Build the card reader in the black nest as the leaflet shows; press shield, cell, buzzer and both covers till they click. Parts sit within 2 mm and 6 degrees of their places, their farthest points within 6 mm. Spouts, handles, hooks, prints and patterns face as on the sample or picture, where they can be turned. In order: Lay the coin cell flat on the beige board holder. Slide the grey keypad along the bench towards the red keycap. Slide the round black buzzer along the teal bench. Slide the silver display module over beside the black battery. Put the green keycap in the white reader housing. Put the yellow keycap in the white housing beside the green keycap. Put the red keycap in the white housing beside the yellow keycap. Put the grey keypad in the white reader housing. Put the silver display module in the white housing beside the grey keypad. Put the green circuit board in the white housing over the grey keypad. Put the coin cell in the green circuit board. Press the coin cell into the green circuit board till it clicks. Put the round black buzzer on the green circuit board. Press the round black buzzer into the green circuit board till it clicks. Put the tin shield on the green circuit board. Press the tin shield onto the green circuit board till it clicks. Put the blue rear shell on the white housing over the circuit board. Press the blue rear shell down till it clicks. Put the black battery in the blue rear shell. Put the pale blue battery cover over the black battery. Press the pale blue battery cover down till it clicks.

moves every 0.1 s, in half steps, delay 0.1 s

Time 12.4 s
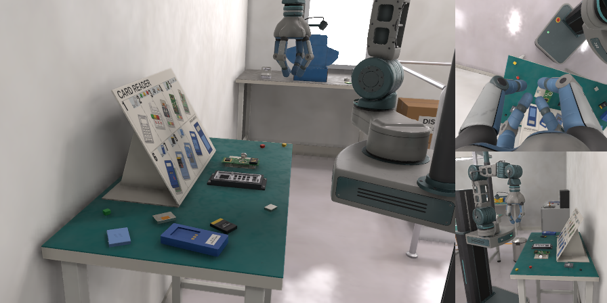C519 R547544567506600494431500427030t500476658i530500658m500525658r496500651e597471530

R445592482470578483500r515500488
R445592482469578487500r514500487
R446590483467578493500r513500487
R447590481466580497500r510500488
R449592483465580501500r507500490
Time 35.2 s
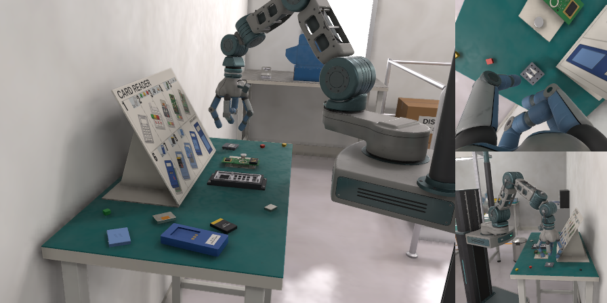C519 R503588585498600493405500531059t500461658i490500639m500538658r523500598e550485548

R383500532515460497500
R394502528517462499500
R410502526516468500500
R427504521512478502500
R440508518507486501500
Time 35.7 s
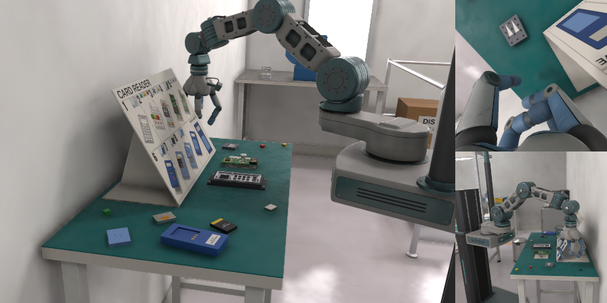C519 R474587594500600506400500497058t500462658i490500639m500538658r523500598e528504548

R460512513504492501500
R475514508
R489510507
hold
R500500500
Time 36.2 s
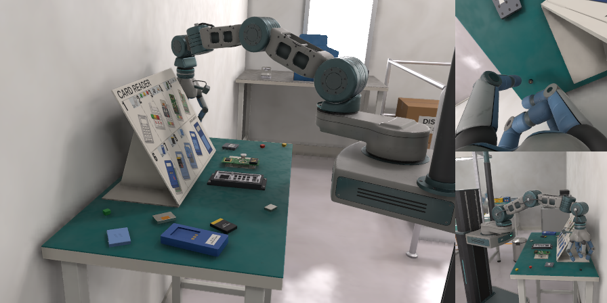C519 R466590596499600508400500492058t500462658i490500639m500538658r523500598e523513548

hold
hold
hold
Rt500516500m500492502
hold
Rm500491501
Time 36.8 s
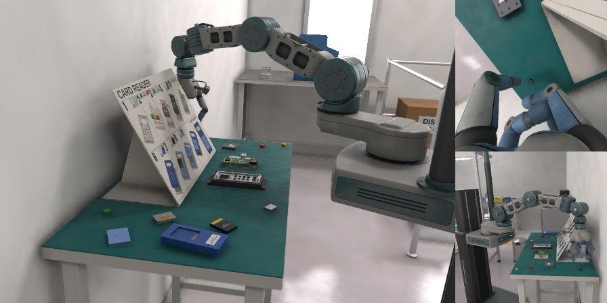C519 R466590596499600509400500492048t500469658i490500639m500536659r523500598e523512548

Rm500488499
Rm500491498
hold
hold
hold
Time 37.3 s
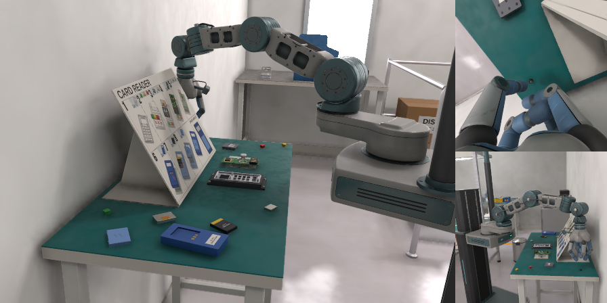C519 R466590596499600509400500492026t500477657i490500639m500523658r523500598e523512548

hold
R500508503500496500500
R500520506500490500500
R499534507500482500500
R500544506500476500500
R500546503500482500500
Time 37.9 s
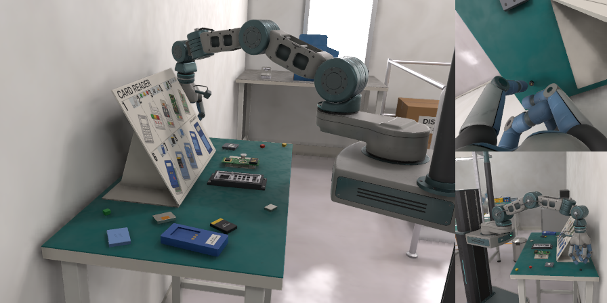C519 R466595597498600509401500483026t500477657i490500639m500523658r523500598e523514549

R499538502
R498526499
R500514500
hold
R500502500
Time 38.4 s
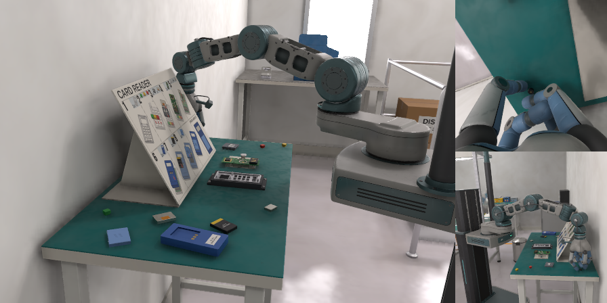C519 R466603597498600508403500477026t500477657i490500639m500523658r523500598e523518551

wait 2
Rt500503501m500498500
hold
Rm500498500
Rt500503500m500498500
Rt500504500m500498500
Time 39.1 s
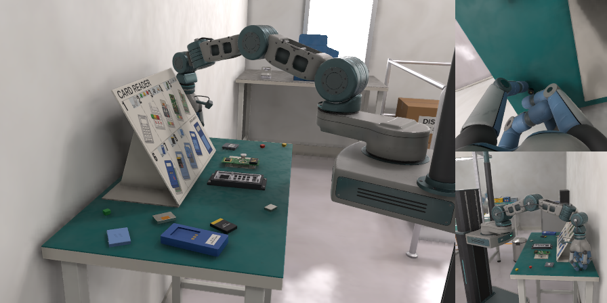C519 R466603597498600508403500478021t500480659i490500639m500521657r523500598e523518551

Rm500498500
Rt500505499m500498500
Rt500506498m500498500
Rt500506497m500498500
Rt500502498m500498500
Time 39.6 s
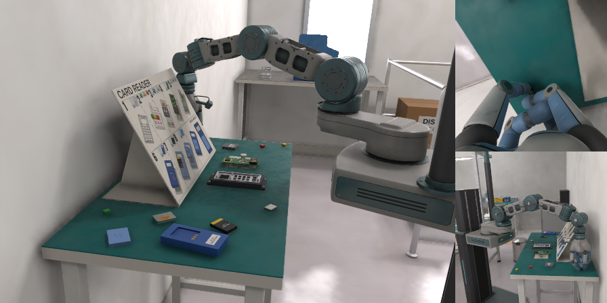C519 R466603597498600508403500477012t500487657i490500639m500518658r523500598e523518551

Rt500498500m500498500
Rt500496501
R502500501
R509500502t500498501
R520500501
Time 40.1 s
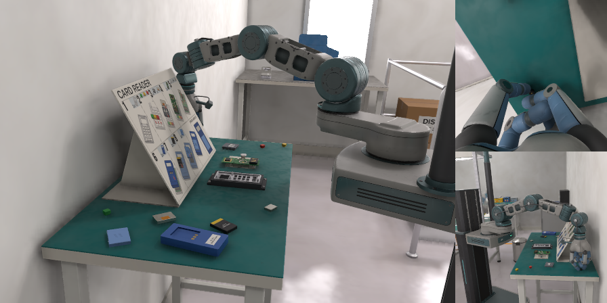C519 R466603597498600508403500477012t500485657i490500639m500516658r523500598e523518551

R536500501
R547500503
R550500503
R544500501
R531500500
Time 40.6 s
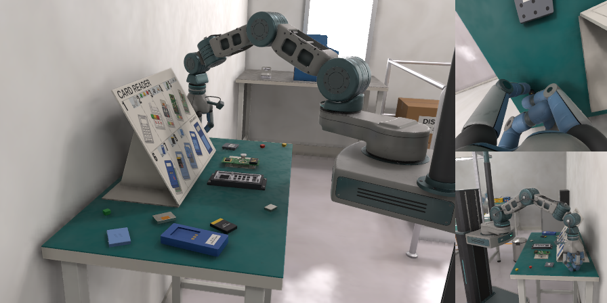C519 R476603598498600509403500477013t500485657i490500639m500516658r523500598e529509552

R520500501
hold
R503500500t500499500
hold
hold
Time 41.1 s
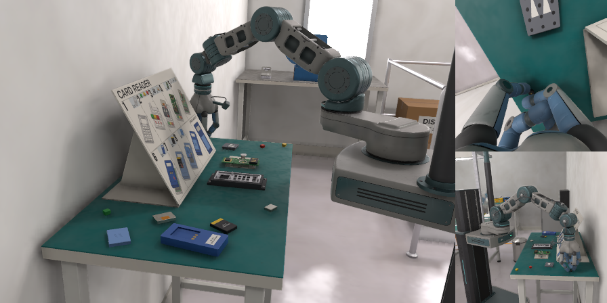C519 R480603598498600509403500477013t500484657i490500639m500516657r523500598e532505553

Rm500499500
Rt500496500m500502500
hold
hold
Rm500502500
Rm500501500
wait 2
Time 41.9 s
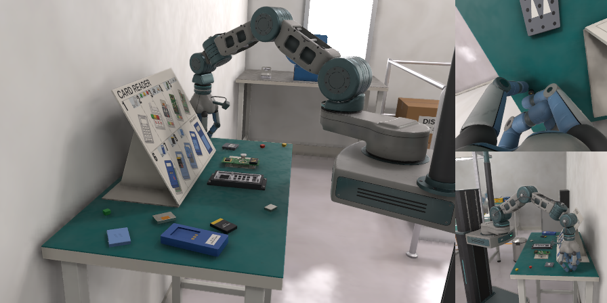C519 R480603598498600508403500477019t500480657i490500639m500518657r523500598e532505553

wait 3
R500486500
R500472500
R500456497m500501500
R502450494
R502456494
